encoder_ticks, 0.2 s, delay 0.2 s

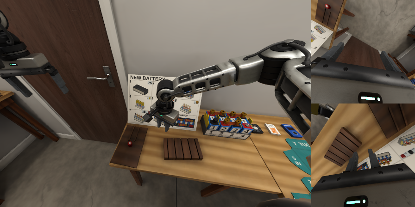R joints 98 29 -115 107 -89 68 -58, 401 -99 127, 0 0 -100, 72 70 0, 31. L joints 107 53 -94 83 -81 101 -149, 490 320 322, 0 0 -100, 0 100 0, 110. Torso joints 461. Base. Camera 122 -14 540, 73 -13 -67, -17 -98 0
3162,2383,741,3266,1033,2824,1386,31,3269,2648,981,2992,1129,3199,351,110,461,0,0,2048

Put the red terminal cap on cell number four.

3095,2143,766,3095,1041,2816,1360,31,3271,2647,982,2991,1130,3201,351,110,459,0,0,2048
